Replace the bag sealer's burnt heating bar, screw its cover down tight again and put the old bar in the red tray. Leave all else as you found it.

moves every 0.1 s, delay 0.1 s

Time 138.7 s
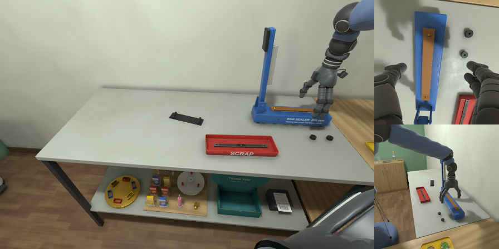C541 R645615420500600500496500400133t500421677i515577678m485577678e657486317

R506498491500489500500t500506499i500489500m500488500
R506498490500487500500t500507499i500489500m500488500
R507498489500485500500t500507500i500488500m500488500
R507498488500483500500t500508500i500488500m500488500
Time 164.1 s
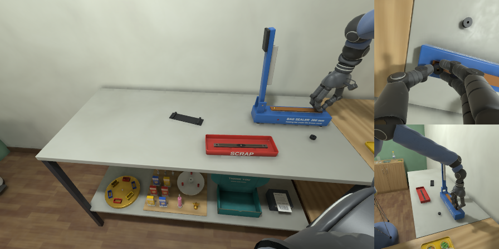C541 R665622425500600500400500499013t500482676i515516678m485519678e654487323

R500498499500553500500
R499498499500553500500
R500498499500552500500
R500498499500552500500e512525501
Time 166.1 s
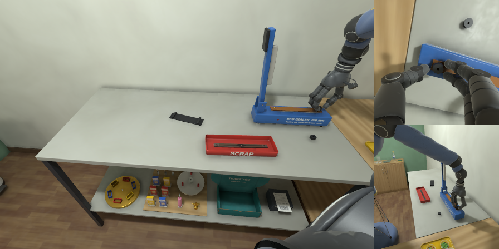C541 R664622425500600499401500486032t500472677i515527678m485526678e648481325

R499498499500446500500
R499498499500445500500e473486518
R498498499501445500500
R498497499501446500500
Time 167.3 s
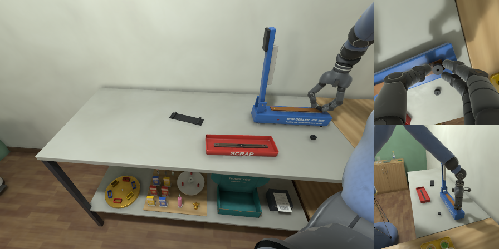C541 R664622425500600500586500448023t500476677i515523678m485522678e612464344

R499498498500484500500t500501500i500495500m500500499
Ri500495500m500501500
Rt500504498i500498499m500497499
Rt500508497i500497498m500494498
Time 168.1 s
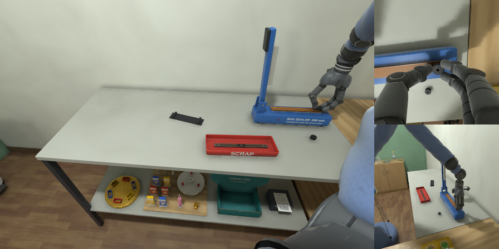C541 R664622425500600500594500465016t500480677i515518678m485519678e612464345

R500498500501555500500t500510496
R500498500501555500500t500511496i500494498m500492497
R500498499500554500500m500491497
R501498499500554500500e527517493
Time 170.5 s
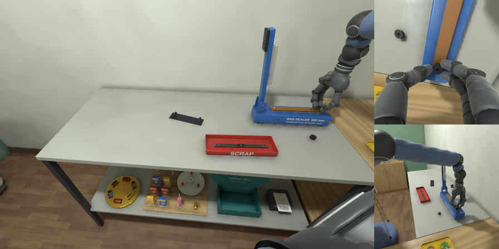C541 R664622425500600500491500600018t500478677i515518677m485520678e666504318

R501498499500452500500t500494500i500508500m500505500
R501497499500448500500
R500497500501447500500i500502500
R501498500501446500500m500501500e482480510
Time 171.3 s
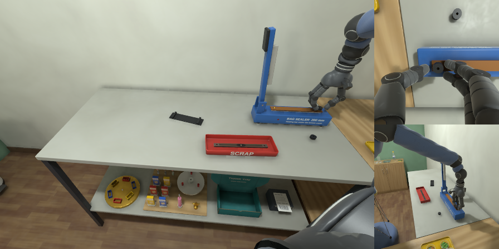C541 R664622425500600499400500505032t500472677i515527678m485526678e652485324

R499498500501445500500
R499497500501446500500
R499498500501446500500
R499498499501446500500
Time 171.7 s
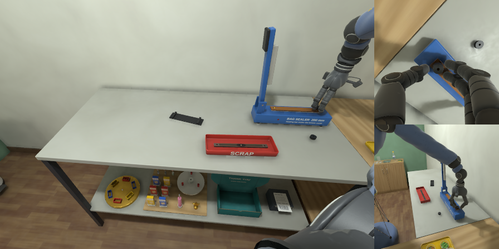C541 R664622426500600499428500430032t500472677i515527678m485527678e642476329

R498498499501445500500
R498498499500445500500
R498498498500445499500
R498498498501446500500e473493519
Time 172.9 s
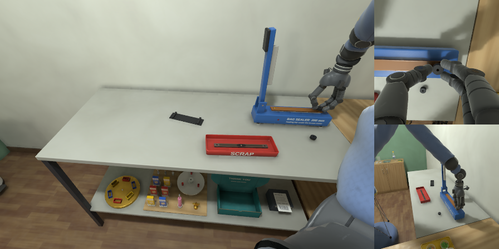C541 R664623425501600500599499490016t500480677i515518679m485520678e608464347

Rt500508497i500494497m500493498
R500498499501509500500t500507497i500495497m500494498
R500498499501529500500t500508497i500495498m500494498
R500498499500547501500
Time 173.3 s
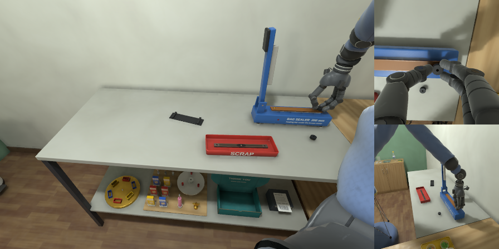C541 R664623425500600500599500485014t500480677i515516678m485519678e609464347

R500497500500554501500t500509497i500495498m500494498
R501497500500555500500t500510496i500494498m500493498
R500497499500555499500i500493498
R500497499500555500500t500510496
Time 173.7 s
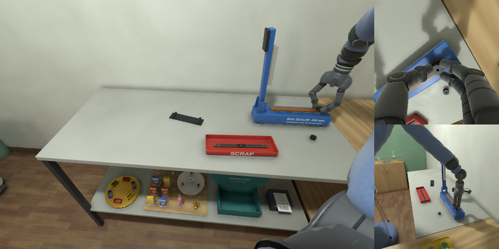C541 R664623425500600500562500422013t500481676i515516678m485518677e621466339

R501497499500554500500e527517492
R501497499500554500500
R500497499500555500500
R501497498500555500500
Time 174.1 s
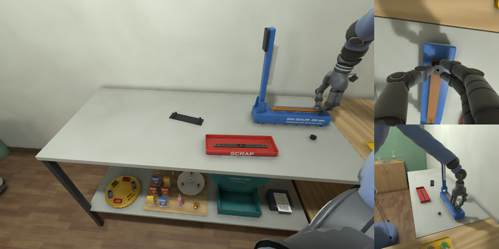C541 R664623425500600500496500400013t500481676i515516678m485518678e633471332

R501497498500554500500
R500497498499555500500e523523496
R500497498499555500500
R500497498500554500500
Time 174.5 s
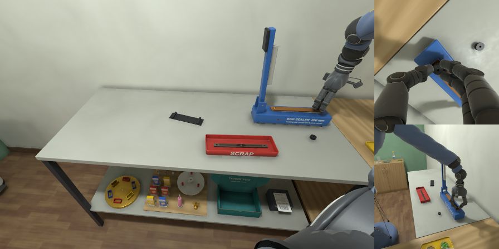C541 R664623425500600500418500443013t500482676i515516678m485518678e645478327

R500497498500554500500
R500497498500555500500e519527497
R500498498500555500500
R499497499500554500500
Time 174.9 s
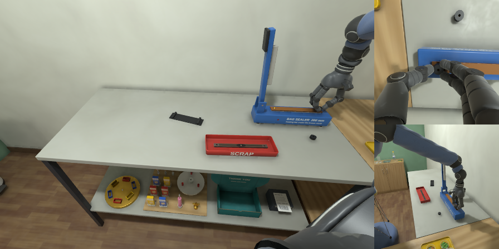C541 R664623425500600500401500511013t500482676i515516678m485519678e655488322

R500497499500553500500i500491497m500492497
R500497499500553500500e513525501
R500497499500553500500
R500497499500548500500t500506498i500494498m500495499
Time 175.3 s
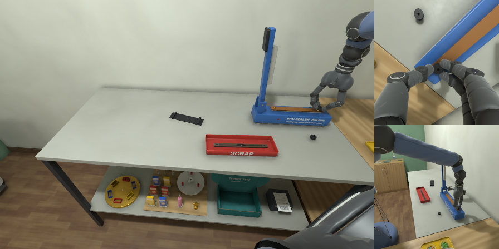C541 R664623424500600500447500585012t500482676i515517679m485518678e663498319

R500497499500530500500t500502499i500498499m500499499
R501497499500512500500t500499500i500501500m500501500
R501497499500502499500t500498500i500503500m500503500
R501497499500492499500t500497500i500504500m500504500
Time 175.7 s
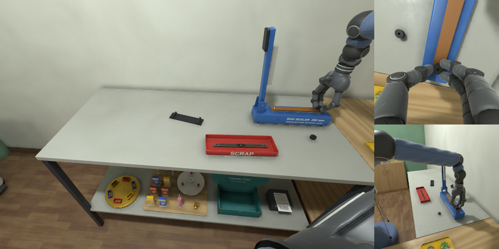C541 R664623424499600500492500600014t500481676i515517679m485519678e666504318

R501498499500473500500t500496500i500505500m500505500
R501498500500456500500t500493500i500509499m500506500e487483509
R500498499500449500500i500507499
R500498499501448500500i500504499
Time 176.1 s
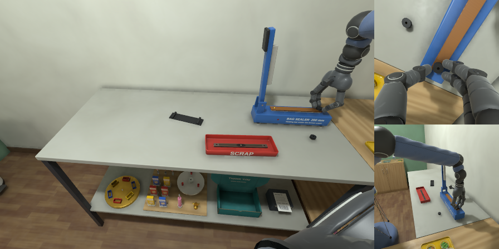C541 R664622424500600500466500594022t500477676i515522679m485523678e663500319

R500498500501447500500
R500498500501446500500e480479513
R500498500500445499500i500499500
R499498500501445499500
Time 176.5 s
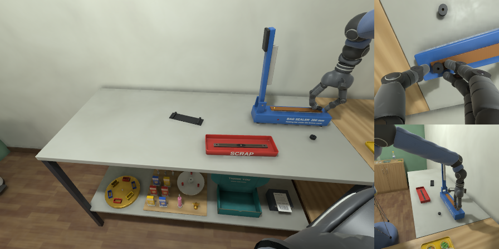C541 R664622425500600500409500542031t500473676i515527678m485526678e656489322

R499498500501445500500
R500497499500446500500
R499497499500446500500
R498498500501445500500e475485516
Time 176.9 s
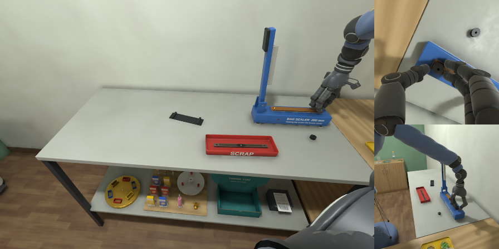C541 R665623425500600499407500463031t500473676i515526678m485526678e646480327

R498498500501445500500
R498498499500445500500
R499498498500446500500
R499498498501446500500
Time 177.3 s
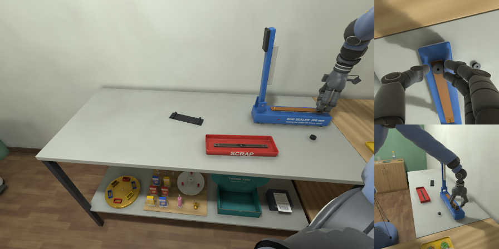C541 R664623426500600499464500407031t500473676i515526678m485526678e634472333

R498498499501445500500
R498498498501445500500t500503500i500497500m500497500
R499498498500446500500t500504500i500496500m500496500
R499498498500446500500t500504500i500496500m500496500
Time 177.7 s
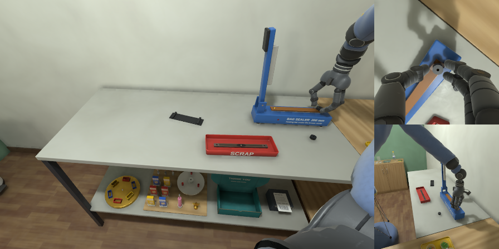C541 R664623426501600500553500415030t500473676i515526678m485526678e623466338

R499499498500445500500t500504500i500496500m500496500
R499499497500448500500t500504500i500496500m500496500
R499499497501466501500t500504500i500496500m500496500
R500498498501487501500t500499500i500496500m500496500
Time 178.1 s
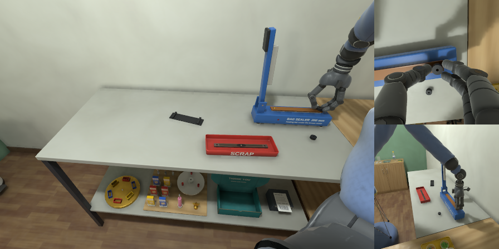C541 R664623425501600500598499479020t500478676i515521678m485521678e611465346

Ri500496500m500496500
Ri500496500m500495500
R499498499500503500500i500496500m500495500
R499498500500520500500i500496500m500501500e509507501
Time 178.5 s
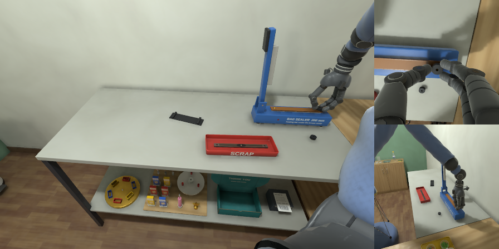C541 R664623425500600500600500490017t500477676i515517678m485517678e610465346

R499498500500540500500t500504499i500497499m500497499
R499498500500551500500t500510496i500494497m500492496
R500498499500554500500t500516494i500490495m500486494
R500498499500554500500i500489495
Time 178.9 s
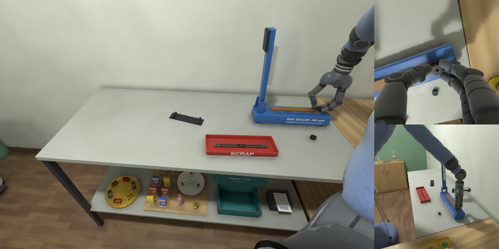C541 R664623425500600500583500445015t500478676i515514678m485518678e616465342

R499498500500554500500i500490496m500487495
R500497500500553500500
R500497500500553500500m500486495
R500497499500553500500t500514495
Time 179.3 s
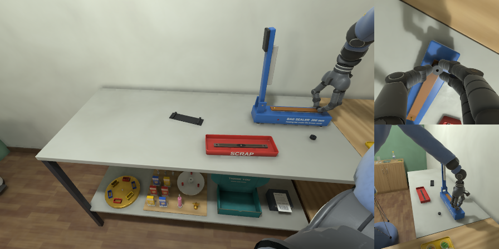C541 R664623425500600500528500404013t500480676i515513677m485517678e629469335

R500497499500553500500
R500497499500553500500
R500497499500553500500e523522495
R500497499500553500500
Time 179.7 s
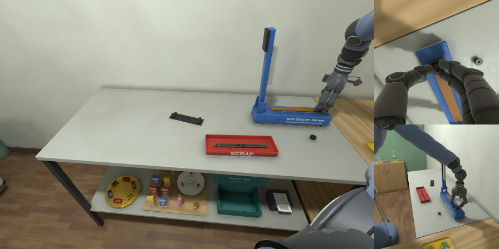C541 R664623425500600500443500418013t500480676i515514677m485517678e641475329

R500497499500554500500
R501497499500553500500
R501497499500552500500
R500497499500548500500e516523499
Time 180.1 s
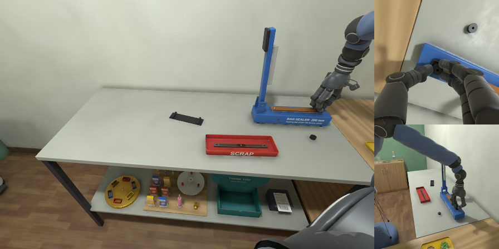C541 R664623425500600500401500483012t500481676i515514677m485518678e651484324

R500497499500543500500
R500497499500538500500
R501497499500534500500
R501498499500532500500
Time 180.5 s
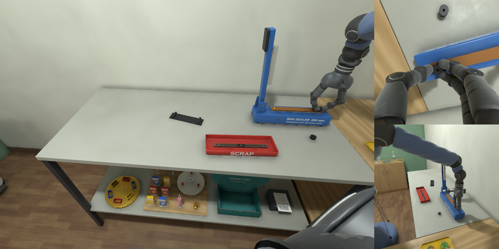C541 R664623424500600500411500546013t500481676i515514677m485518678e658492321

R501497499500531500500
R501497499500531500500
R501497499500531499500
R501497499500531499500e505515504
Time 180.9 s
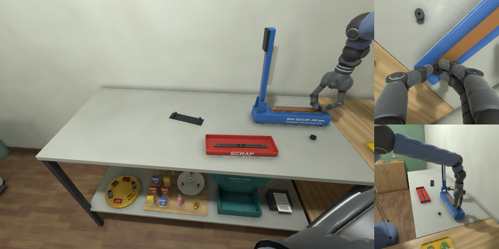C541 R664623424499600500442499581013t500481676i515514677m485518678e663498319

R501497499500531500500
R501497499500524500500
R502497499500516500500m500484494
R502497499500512499500
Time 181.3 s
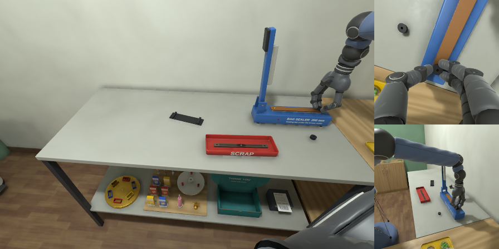C541 R663623424499600500479500598012t500480676i515513677m485518678e666504318

R500498498500496500500
hold
R500498498
hold
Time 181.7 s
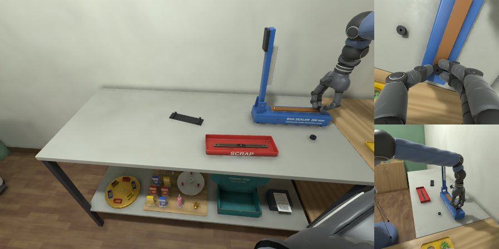C541 R663623424499600500481500598012t500480676i515513677m485518678e666504318

hold
R500497498500498500500t500507497i500495498m500491497
R500496498500496500500t500501500i500499500m500499500
Rt500499500i500501500m500501500
Rt500498500i500502500m500503500
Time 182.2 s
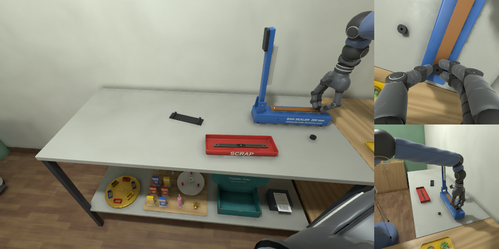C541 R663623424499600500478500597014t500480676i515514678m485518679e666504318

R500497498501499500500t500496499i500503499m500503499
Rt500493500i500510500m500508500
Rt500489500i500517499m500512499
Rt500492501i500518500m500510500
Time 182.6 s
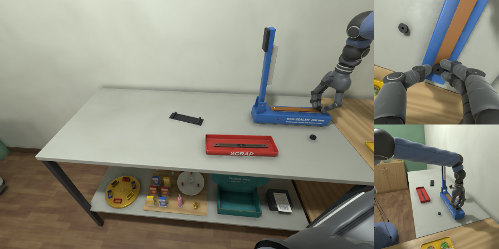C541 R663623424499600500476499597022t500475676i515518677m485523678e666503318

R499493499i500509500m500505499
R499483499500499500500i500502501
R499478499500495500500t500499500
R498481498500489500500
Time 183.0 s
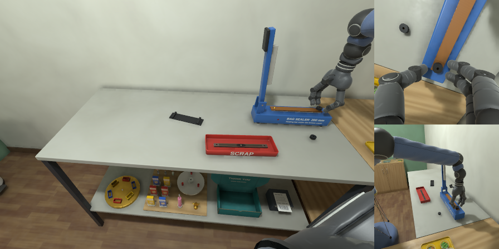C541 R663620424499600500476499597042t500468677i515533678m485531678e665502317

R499487497500485499500t500501500
R499491496500484499500t500505499i500498499m500498500
R498495495500485500500t500502500i500497500
R497496495500485500500t500503499m500498500
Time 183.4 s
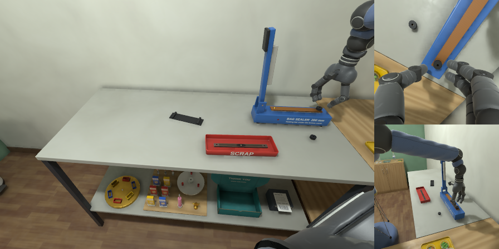C541 R663614424500600500460500592041t500468677i515532678m485531678e663496317

R496497494500481500500t500499500e495492501
R495498491501475500500e495489499
R494498488501467500500
R493497485500460500500
